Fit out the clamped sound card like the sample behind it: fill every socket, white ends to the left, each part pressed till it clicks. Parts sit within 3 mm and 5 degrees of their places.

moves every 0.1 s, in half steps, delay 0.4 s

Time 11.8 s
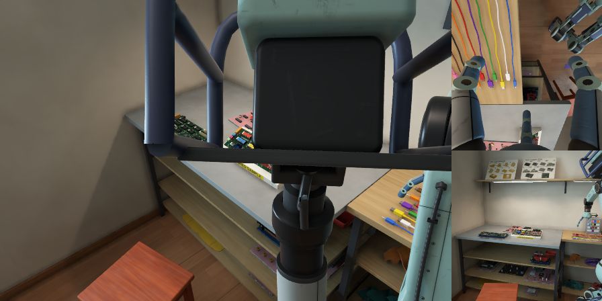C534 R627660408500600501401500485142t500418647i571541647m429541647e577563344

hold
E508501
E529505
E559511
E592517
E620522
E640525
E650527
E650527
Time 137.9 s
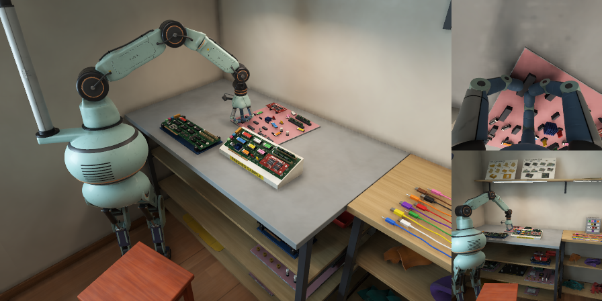C534 R510700611500600500584500554008t500485633i506509630m494509629e442585594

R496500505i496487494m508490492
R489500514t500513491i497487495
R480502530i498487495m507491492
R471502546t500512491i499487495
R463502557i500487496
R459502562m507492493
R458502563i501486496
R458502566t500514490i500485495m508492492
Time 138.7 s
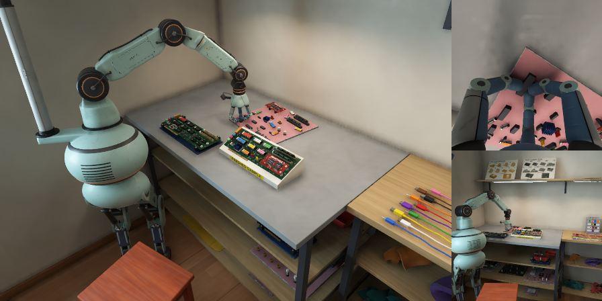C534 R507700615500600500584500554008t500485633i506508630m493508630e440585596

R458502566
R456502562502498501500
R454502558
R451502553
R444502545
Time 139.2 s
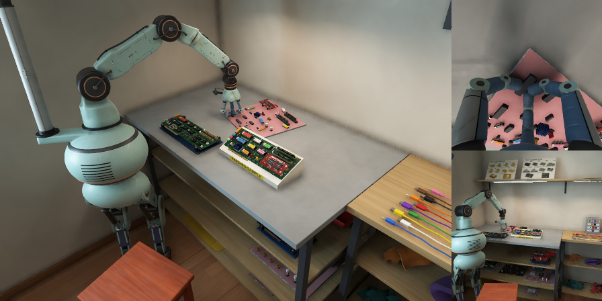C534 R497700631500600499584500554008t500484633i505508630m493507630e435582604

R438502536
R433502530
R428500523
R427500521
R428500519t499515489i501485496
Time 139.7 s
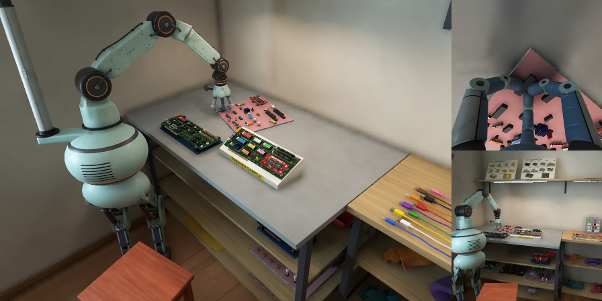C534 R484700644500600500584500554008t500484633i505508630m493507630e428580612

R427500518
R427500518
R427500518
R428500519
R430500517
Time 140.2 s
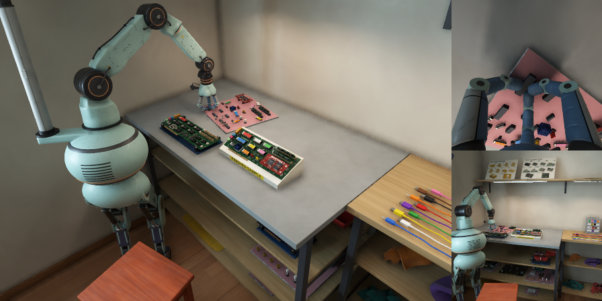C534 R465700650500600500584500554008t500484633i506508630m493507630e419572617

R436500515
R446500512
R463500510
R478500506
R490500503
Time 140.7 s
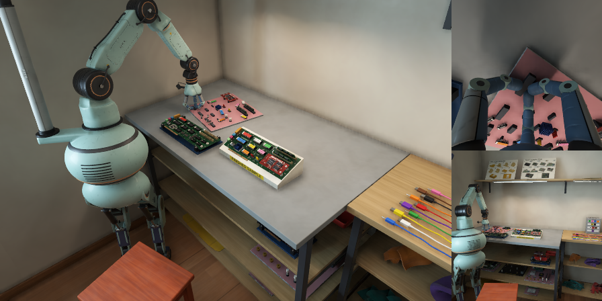C534 R446700655500600500584500554008t500484633i506508630m494507630e408567621

hold
hold
R500500500500498500500
R502500501500494500500
R502500501500490500500
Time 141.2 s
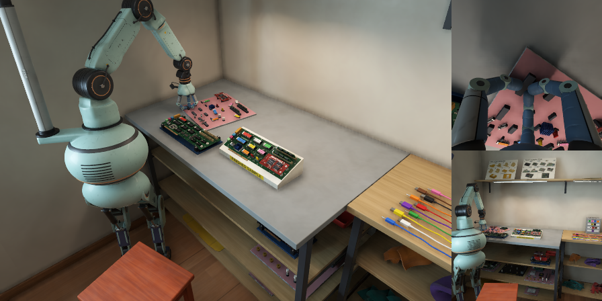C534 R439700657500600500584500554008t500484633i506508630m494507630e404565623

R502500501500490500500
R500500500500492500500
R500500500500492500500
hold
hold
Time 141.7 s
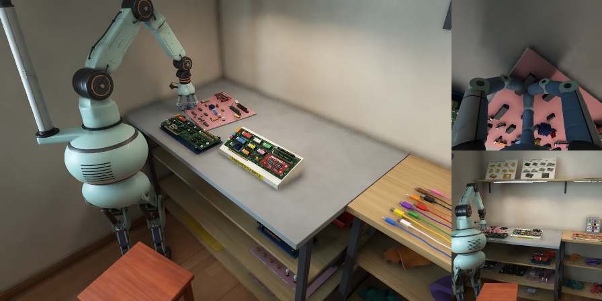C534 R439700657500600500581500558008t500483633i506508630m494507630e404565623

Rt499511492i499492497m505495494
Rt500504497i500497499m502498498
Rt500499500i501500500m499500500
Rt500497500i502501500m498501500
Ri502501500
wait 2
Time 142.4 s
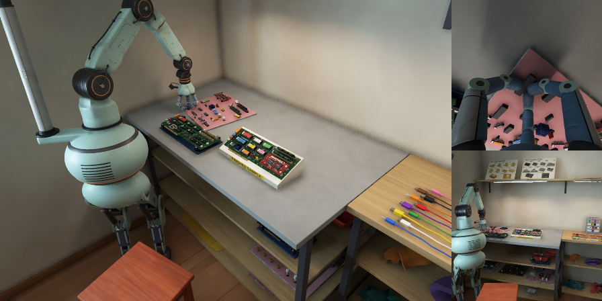C534 R439700657500600500579500561008t500483633i505508630m493507630e404565623

Rt500502500
R500498500i504501501m498501501
R500484500t500502500m497501502
R501468498i504500501
R501450498m498500501
R504440498t500501500i502499501m498500501
R519442494500502500500i502499501m498500501
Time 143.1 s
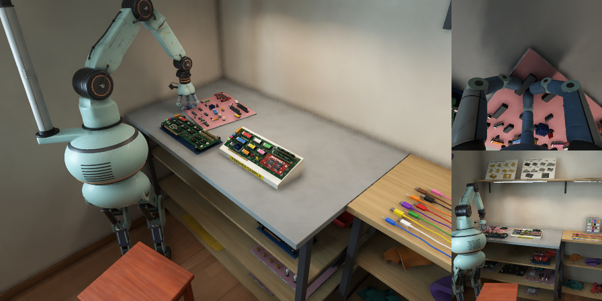C534 R439699657500600500579500561013t500482633i509509631m490508630e404565623

R540454490498504499500
R568472483498506499500
R590490477500506500500m499500500
R606500472500508500500
R613502469500508500500
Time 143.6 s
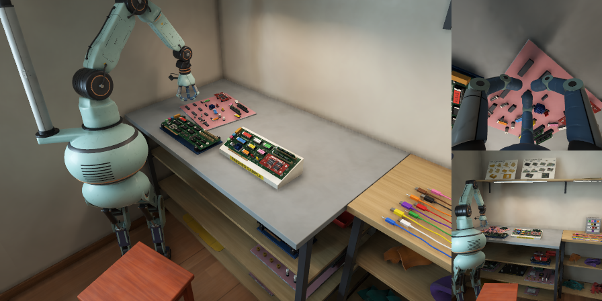C534 R441686656500600501580500561016t500483633i513508632m487509632e401557617

R614502471500508500500i501500500
R609502471500508500500
R596502475498508499500
R577504477500506497500
R547508488
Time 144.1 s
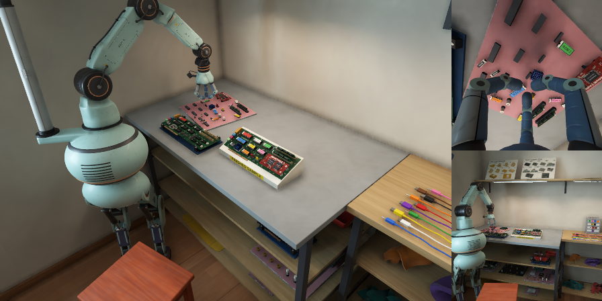C534 R468683649499600500583500555016t500483633i513508632m486509632e412562613

R521508496
R508506499
hold
hold
hold
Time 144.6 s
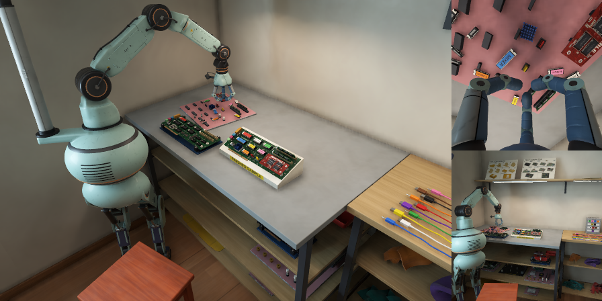C534 R488684643500600500586500551017t500483633i514508632m486509632e425572609

R496510502500502500500m500499500
R492522504
R489532504
R488538503
R490540503
R493536502
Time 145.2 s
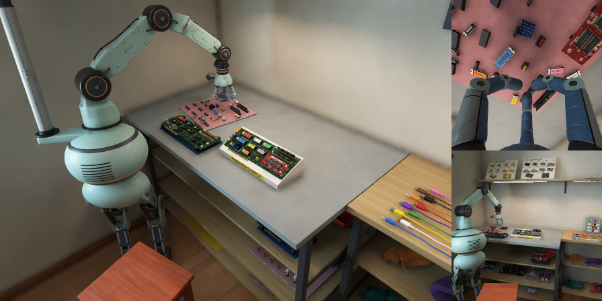C534 R489686643500600500586500550017t500483633i514508632m486508632e426573609

R496528502
R498518499
R500512500
R500508500
hold
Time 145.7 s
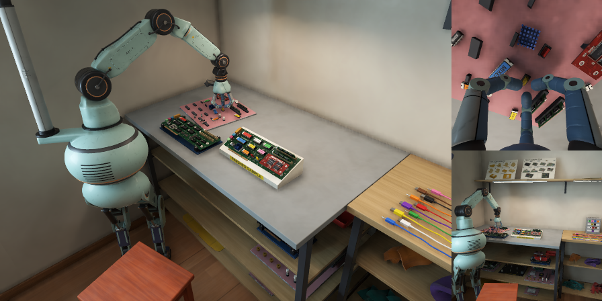C534 R486696644500600500586500550017t500483633i514508632m486508632e427578612

R500500500
hold
hold
hold
hold
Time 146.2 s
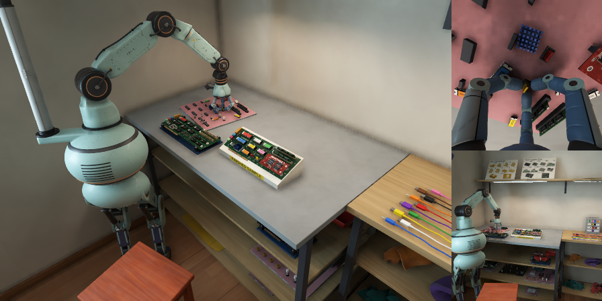C534 R486699644500600500586500550017t500483633i514508632m486508632e428580612

Rt500505499i496498500m504498500
hold
Rt500505500i496498500m504498500
Rt500504500i496498500m504498500
Rt500504500i496498500m504498500
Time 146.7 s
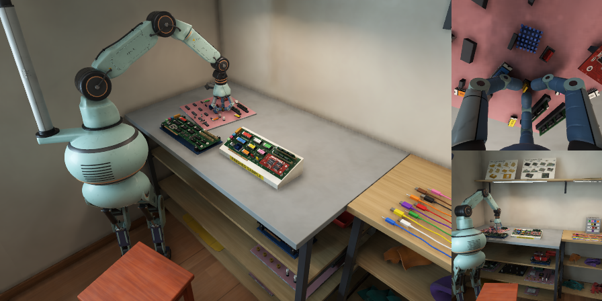C534 R486699644500600500586500550017t500483633i514508632m486508632e428579612

Rt500499500i500499500m501500500
Rt500502498i497498497m503498497
Rt500503497i495497496m505497496
Rm504497497
hold
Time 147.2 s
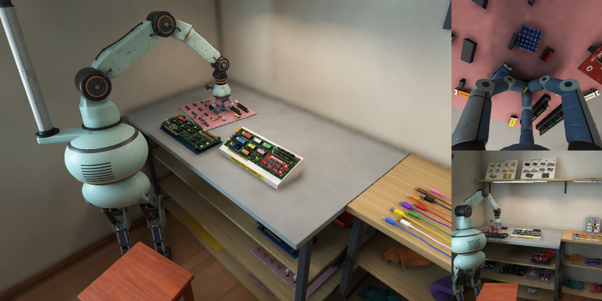C534 R486699644500600500586500550006t500490633i510506633m491505633e428579612

hold
R500486500
R500468500
R500446500
R496434495
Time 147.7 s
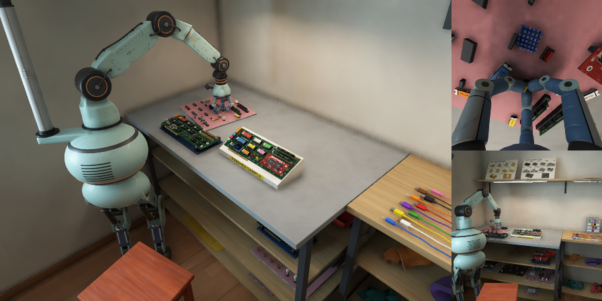C534 R486699644500600500586500550005t500490632i510505633m491505633e428579612

R488434479500498500500
R477444458500496500500
R459464427499494502500
R446482402499492502500
R438494386499492502500
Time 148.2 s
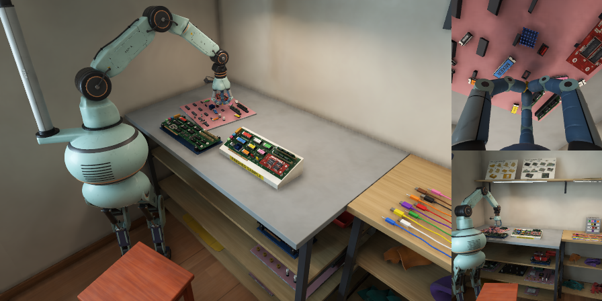C534 R486688644500600500586500550005t500490632i510505633m491505633e425573610

R433498380499492502500
R429500375499490502500
R429500375499490502500
R429500375499492502500
R433500380499492502500
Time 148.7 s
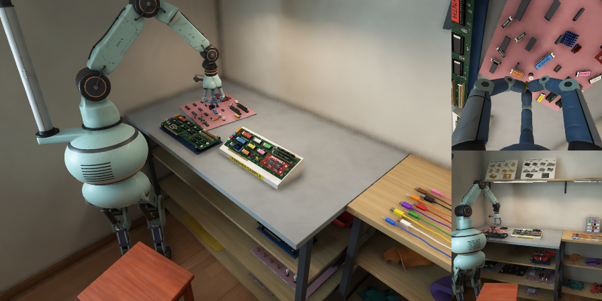C534 R474679623500600500583500555005t500490632i510505633m491505633e416555600

R442504397499492502500
R453506415499492502500
R472508447
R486508475
R494506491
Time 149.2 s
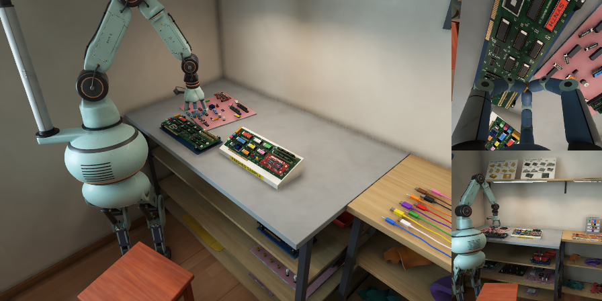C534 R455679589500600501578499562005t500490632i510505633m491505633e408543585

R500502497498500499500t500502499m504497496
hold
hold
R496510502
R492520501
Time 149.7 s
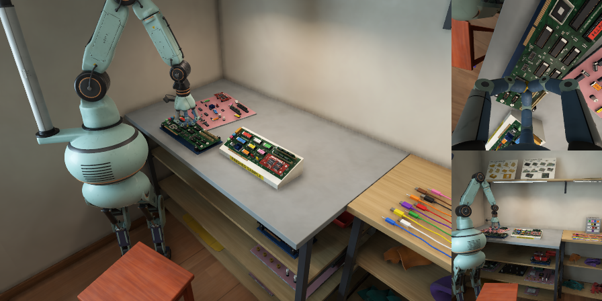C534 R448681576500600501576500565005t500490632i510505633m491505633e408541579

R490528503
R489534502
R490532503
R492528501
R497520500
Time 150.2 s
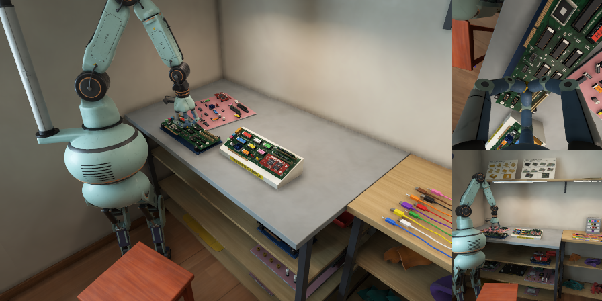C534 R447683576500600500576500565005t500490632i510506633m491505632e409542580

R500514500
R500510500
R500508500
R500506500
R500504500
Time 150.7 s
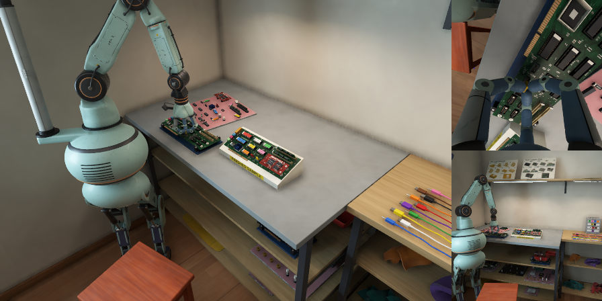C534 R445691576500600500576500565005t500490632i510506633m491505632e415547581

hold
hold
hold
Rt500501500i497499498m502498498
Rt500499500i499500500m501500500
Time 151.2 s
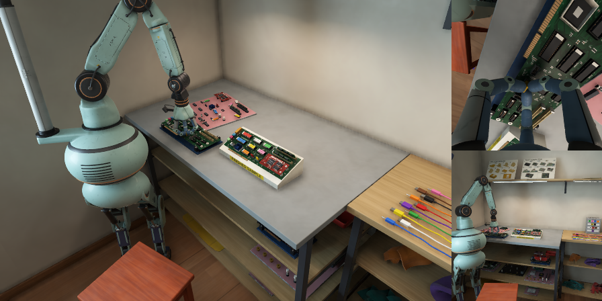C534 R445693576500600500576500565005t500490632i509506633m491505632e417548582

Rt500498500i502501500m498501500
Rt500498500
hold
hold
hold
R500496500t500499500
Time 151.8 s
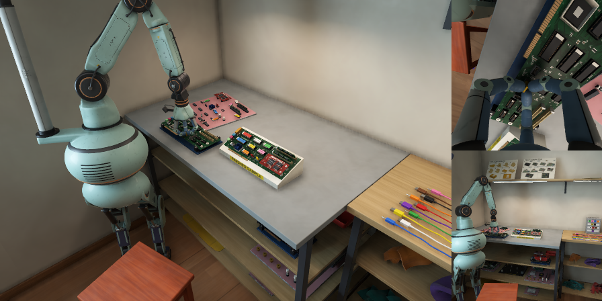C534 R445693576500600500576500565007t500488632i510506633m490506632e417548582

R500492500
R500488500
R498488499
R494492495
R494496495
R497498498
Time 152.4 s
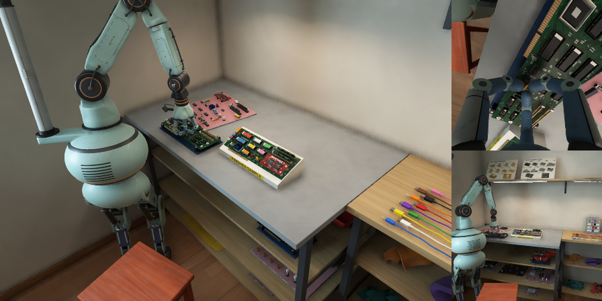C534 R445692576500600500576500565010t500487632i511507633m489506632e416548582

hold
hold
Rt500505500i496497500m504498500
hold
Rt500505500i495497500m504498500
Rt500505500i495497500m504498500
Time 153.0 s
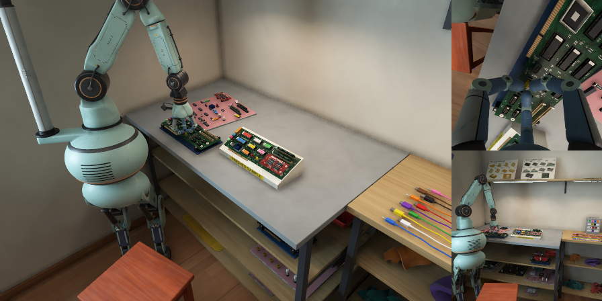C534 R444690576500600500576500565010t500486632i511507633m489506632e414546581

Rt500505500m504497500
R500502500t500502498i496498497m504498497
Rt500503498i495497496m505497497
Rt500504497
Rt500504498m505497497
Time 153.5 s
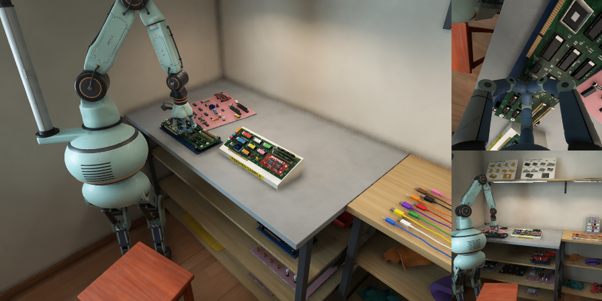C534 R444690576500600500576500565000t500492633i507504634m493504633e414546581

R500502500
hold
R500504500
R500506500
R500510500
R500516500t500503498i495498497
R500520500
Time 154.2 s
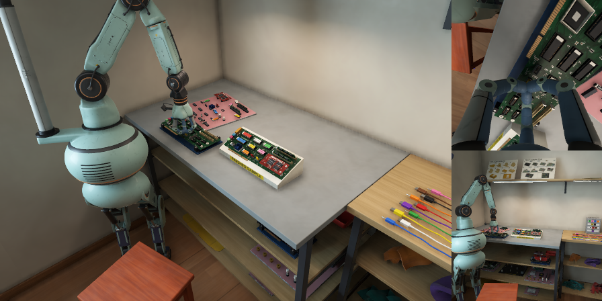C534 R444691576500600500576500565000t500493633i507503634m493504634e415546581

R498522499t500502499
R498522499m504498499
Ri495499499
hold
Rt500501500
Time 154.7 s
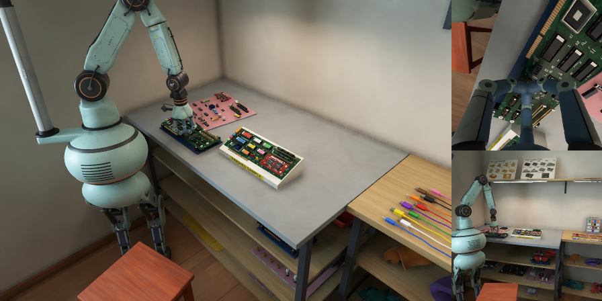C534 R444692576501600500576499565000t500493632i507503632m493504632e416547581

R500518500
R500510500t500498501i498501500m501500500
R500500500t500493502i504504501m496503501
R500488500t500490501i508506501m493505501
R500476500t500491501m493504501
R500464500t500496501
